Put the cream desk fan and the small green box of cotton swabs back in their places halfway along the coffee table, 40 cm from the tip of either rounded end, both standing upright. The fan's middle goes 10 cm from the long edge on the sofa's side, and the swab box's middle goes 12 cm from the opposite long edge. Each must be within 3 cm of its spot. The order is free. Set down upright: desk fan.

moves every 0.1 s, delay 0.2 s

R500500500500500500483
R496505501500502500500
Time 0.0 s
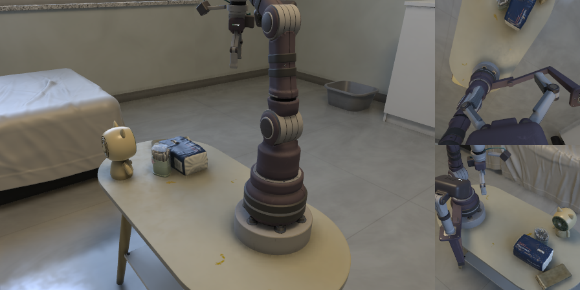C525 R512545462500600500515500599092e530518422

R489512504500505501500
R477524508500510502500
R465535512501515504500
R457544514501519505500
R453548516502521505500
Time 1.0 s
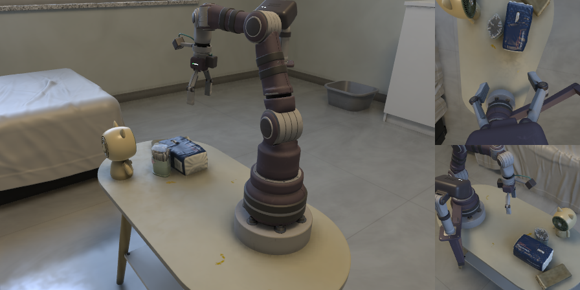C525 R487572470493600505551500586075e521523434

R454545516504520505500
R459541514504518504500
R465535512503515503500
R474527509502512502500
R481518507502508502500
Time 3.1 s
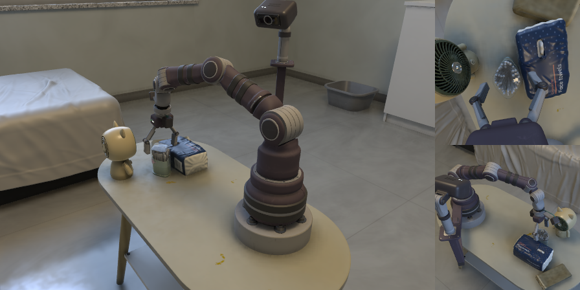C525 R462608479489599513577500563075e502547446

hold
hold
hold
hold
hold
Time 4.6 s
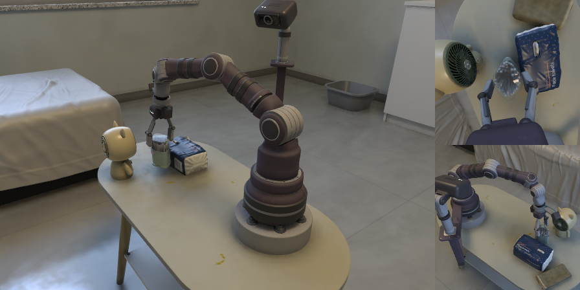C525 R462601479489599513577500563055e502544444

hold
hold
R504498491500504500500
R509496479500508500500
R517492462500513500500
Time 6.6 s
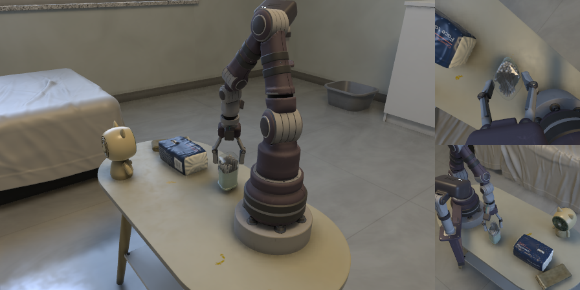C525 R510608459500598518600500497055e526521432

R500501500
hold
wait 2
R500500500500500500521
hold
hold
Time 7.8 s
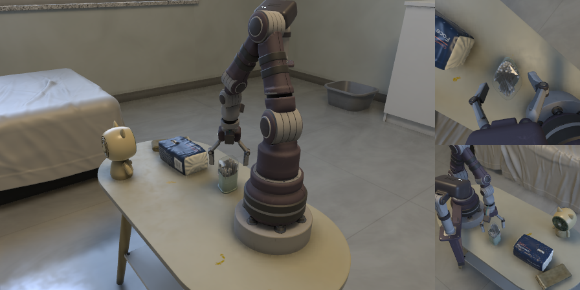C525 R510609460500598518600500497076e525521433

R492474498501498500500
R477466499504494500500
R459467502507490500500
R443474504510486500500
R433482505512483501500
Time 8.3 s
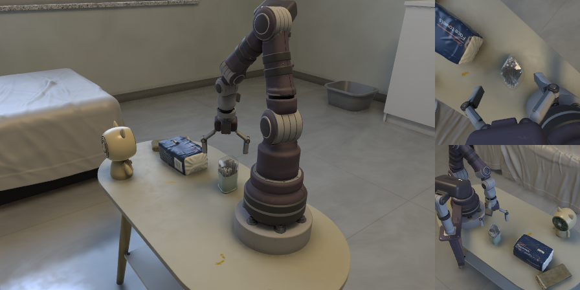C525 R501597459499597523600500504092e527519425

R427486505513481502500
R426488505513481503500
R425489505513481504500
R426489506513481505500
R426489506513481505500
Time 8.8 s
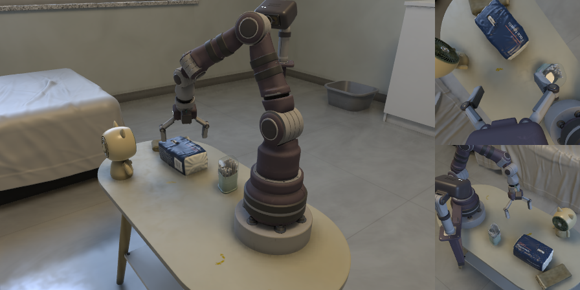C525 R472591462488592538596500530092e515523430

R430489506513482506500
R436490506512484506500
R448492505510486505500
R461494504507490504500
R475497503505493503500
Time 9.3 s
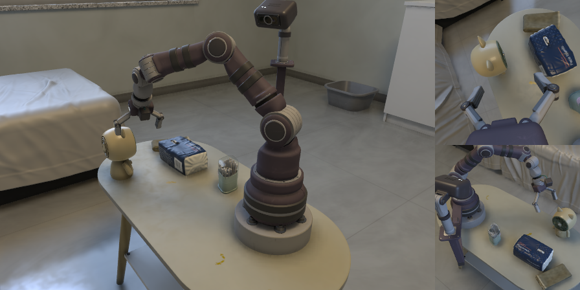C525 R447588463474585546587500549092e501533429

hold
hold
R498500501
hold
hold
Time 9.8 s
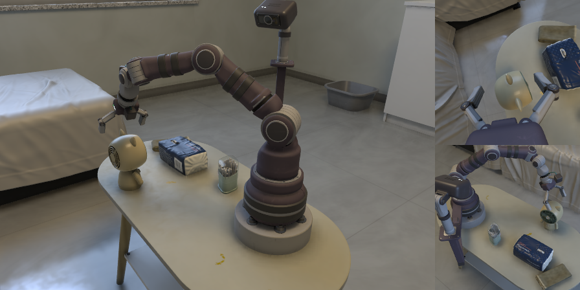C525 R441587464469582548584500554092e497536428

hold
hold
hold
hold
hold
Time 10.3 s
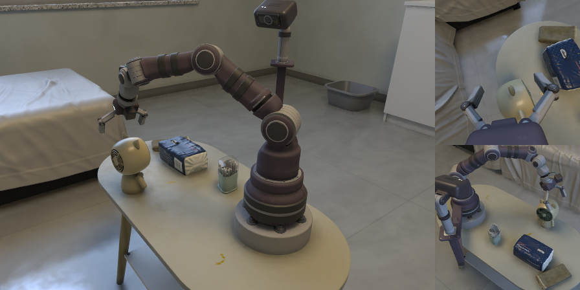C525 R441587464469582548584500554092e497536428

hold
R502497497497498498500
R504495494494496496500
R508492489489494492500
R511492485486491490500
R512496483484490488500
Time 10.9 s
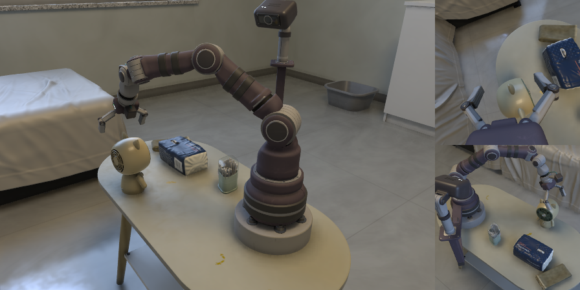C525 R442586463470584544583500556092e498535428

R513502482483489487500
R512508484485490487500
R510511486487491488500
R507510490490493490500
R505508493493495493500
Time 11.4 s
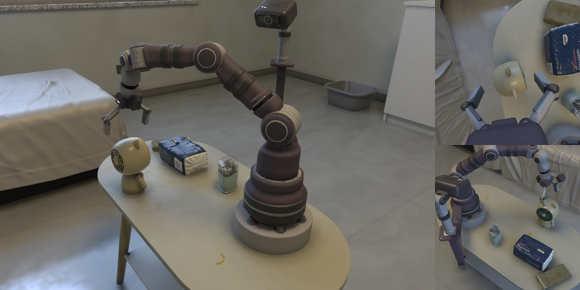C525 R446586456481596521574500568092e498537429

R503504496
R502502498
hold
hold
hold
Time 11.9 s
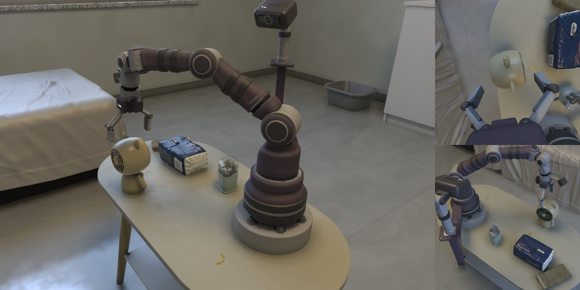C525 R448588454487598513570500572092e496538430

R499510500500501500500
R498520501
R497529502500502500500
R496531503
R496529504
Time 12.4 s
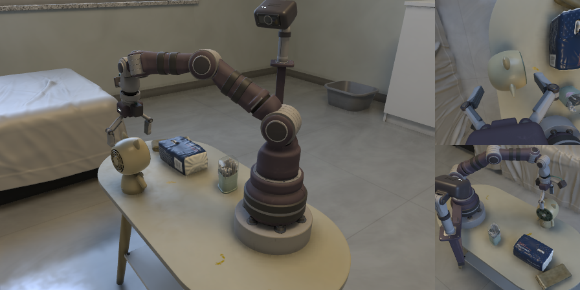C525 R448595454488598513571500571092e496540431

R497524503
R498516502
R499510501
hold
hold
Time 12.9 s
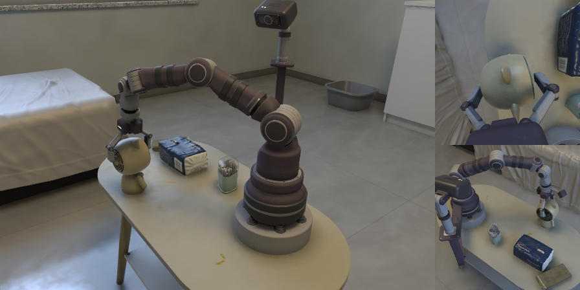C525 R446603455488598513571500570092e494544433

hold
R500500500500500500482
hold
hold
hold
hold
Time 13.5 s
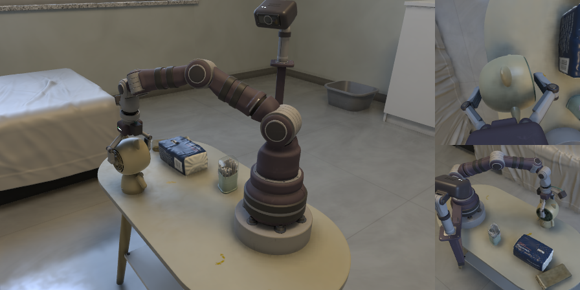C525 R446603455488598513571500570083e494545433

hold
R500498500
R500491500500500500493
R500482500500500500504
R500479500
R500480500
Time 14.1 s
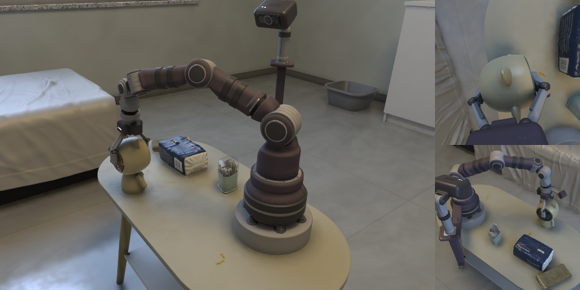C525 R446602455488598513571500570078e494544432

R500487500
hold
hold
R500499500
hold
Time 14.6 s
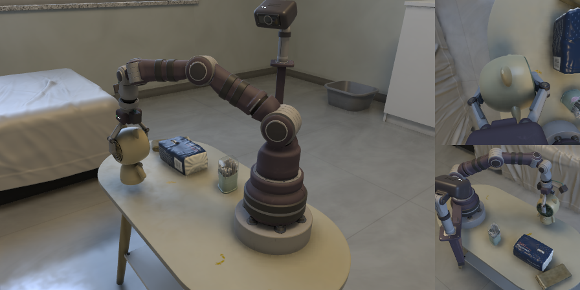C525 R446596455488598513571500570078e494542431

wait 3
R508500494499500500500
R518501486
R531502475
R541502466
R548502460
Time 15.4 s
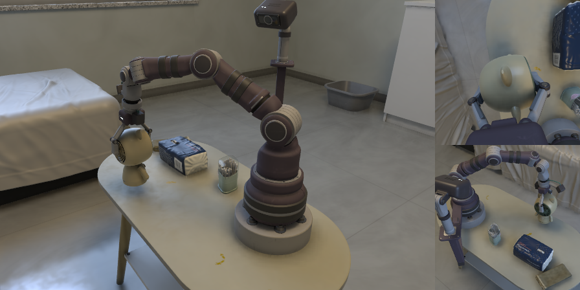C525 R451596452487598512571501570078e499536432

R551502458
R547506462
R539510469
R526514480
R514515490500500499500
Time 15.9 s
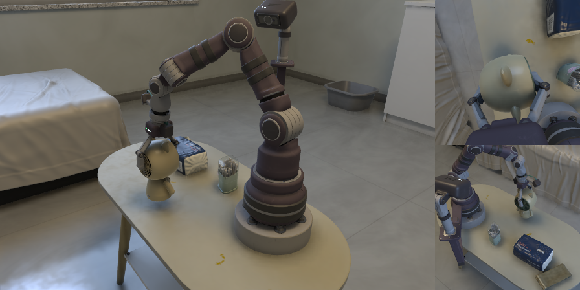C525 R470598436487598513571500570078e514524430

R505514496
R501511499
hold
R500503500
hold
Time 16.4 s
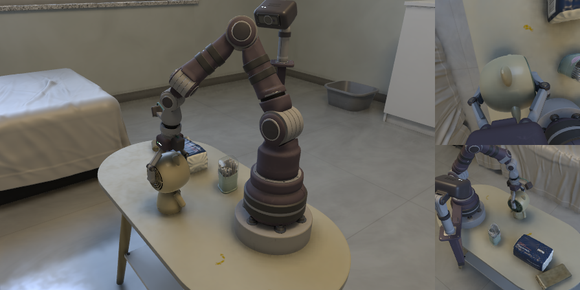C525 R473603434488598513571500570078e513524430

hold
R500501500500500500514
hold
hold
hold
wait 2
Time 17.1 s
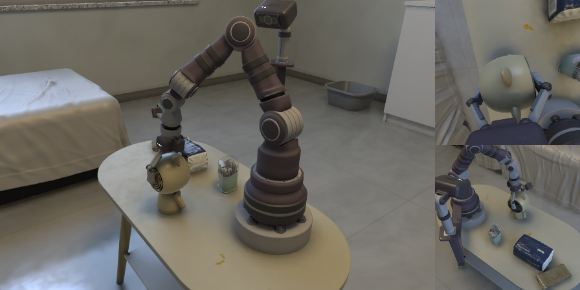C525 R473603434488598513571500570088e513525430

R500499500
R501491499
R502480497
R504463495
R506450494
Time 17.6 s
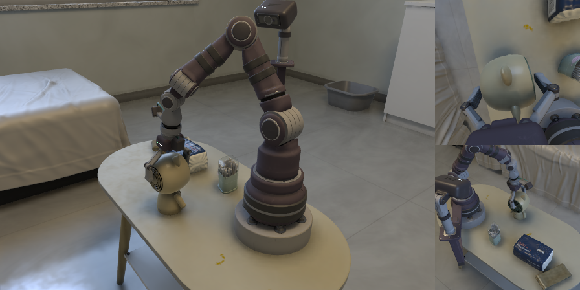C525 R474599433488598513571500570092e514523429

R507448494
R506454494
R505466495
R503477497
R502487498
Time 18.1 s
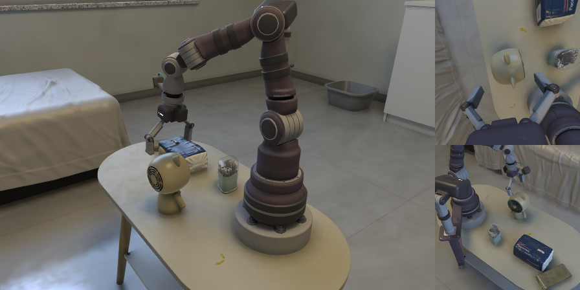C525 R476582431487598513571500570092e525518419

hold
hold
hold
hold
hold
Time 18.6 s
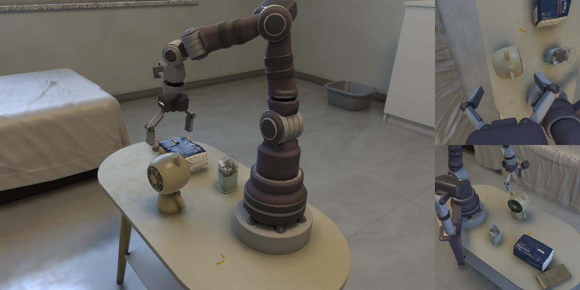C525 R476579431488598513571500570092e527518417

hold
hold
hold
hold
hold
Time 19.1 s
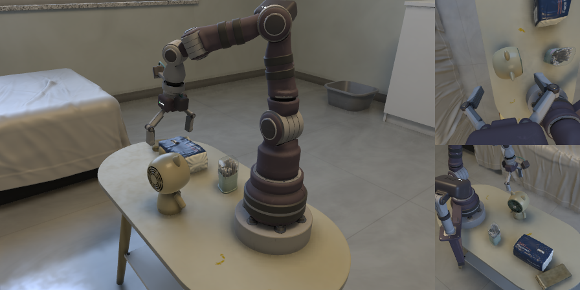C525 R476579431488598513571500570092e527518417

hold
hold
hold
hold
hold
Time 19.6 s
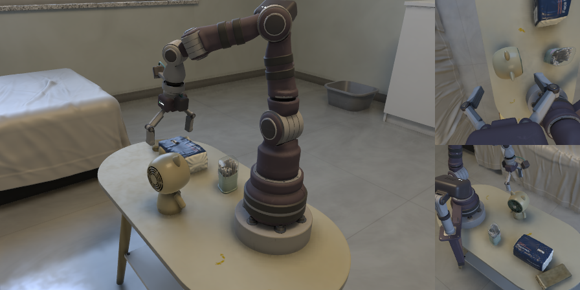C525 R476579431488598513571500570092e527518417

done
